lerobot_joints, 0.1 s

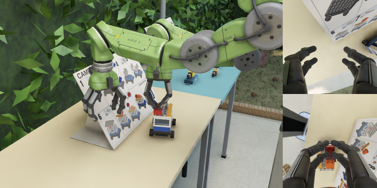R joints -37 1 10 101 134 142 140, 356 65 145, -8 15 -99, 90 43 0, 3, tips 19 -9 146, 18 11 147, -18 10 146, -18 -9 147. L joints 7 -32 80 49 40 -119 101, 452 244 160, 2 0 -100, -38 -93 0, 71, tips 18 43 146, 18 -43 145, -18 -43 145, -18 43 145. Torso joints 831. Base. Camera -162 934 629, 51 -76 -40, -83 -56 0
{"right_j1.pos": -37.4, "right_j2.pos": 1.3, "right_j3.pos": 10.4, "right_j4.pos": 100.5, "right_j5.pos": 134.4, "right_j6.pos": 142.3, "right_j7.pos": 140.0, "right_grip.pos": 3, "right_thumb_x.pos": 18.6, "right_thumb_y.pos": -8.7, "right_thumb_z.pos": 146.0, "right_index_x.pos": 18.4, "right_index_y.pos": 10.7, "right_index_z.pos": 146.5, "right_middle_x.pos": -18.4, "right_middle_y.pos": 10.3, "right_middle_z.pos": 146.5, "right_ring_x.pos": -18.4, "right_ring_y.pos": -9.3, "right_ring_z.pos": 146.7, "left_j1.pos": 7.3, "left_j2.pos": -31.6, "left_j3.pos": 80.2, "left_j4.pos": 48.6, "left_j5.pos": 40.5, "left_j6.pos": -118.6, "left_j7.pos": 100.7, "left_grip.pos": 56, "left_thumb_x.pos": 18.4, "left_thumb_y.pos": 43.3, "left_thumb_z.pos": 145.6, "left_index_x.pos": 18.4, "left_index_y.pos": -43.3, "left_index_z.pos": 145.4, "left_middle_x.pos": -18.4, "left_middle_y.pos": -43.2, "left_middle_z.pos": 145.4, "left_ring_x.pos": -18.4, "left_ring_y.pos": 43.5, "left_ring_z.pos": 145.3, "t1.pos": 830.8, "forward.pos": 0.0, "left.pos": 0.0, "turn_left.pos": 0.0}

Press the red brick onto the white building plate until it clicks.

{"right_j1.pos": -37.4, "right_j2.pos": 1.5, "right_j3.pos": 9.3, "right_j4.pos": 100.3, "right_j5.pos": 136.0, "right_j6.pos": 140.1, "right_j7.pos": 141.4, "right_grip.pos": 3, "right_thumb_x.pos": 18.6, "right_thumb_y.pos": -9.7, "right_thumb_z.pos": 145.9, "right_index_x.pos": 18.4, "right_index_y.pos": 9.7, "right_index_z.pos": 146.8, "right_middle_x.pos": -18.4, "right_middle_y.pos": 10.0, "right_middle_z.pos": 146.2, "right_ring_x.pos": -18.4, "right_ring_y.pos": -8.8, "right_ring_z.pos": 146.4, "left_j1.pos": 7.3, "left_j2.pos": -31.5, "left_j3.pos": 80.2, "left_j4.pos": 48.6, "left_j5.pos": 40.5, "left_j6.pos": -118.6, "left_j7.pos": 100.7, "left_grip.pos": 56, "left_thumb_x.pos": 18.4, "left_thumb_y.pos": 43.4, "left_thumb_z.pos": 145.6, "left_index_x.pos": 18.4, "left_index_y.pos": -43.2, "left_index_z.pos": 145.4, "left_middle_x.pos": -18.4, "left_middle_y.pos": -43.5, "left_middle_z.pos": 146.0, "left_ring_x.pos": -18.4, "left_ring_y.pos": 43.1, "left_ring_z.pos": 145.3, "t1.pos": 830.8, "forward.pos": 0.0, "left.pos": 0.0, "turn_left.pos": 0.0}
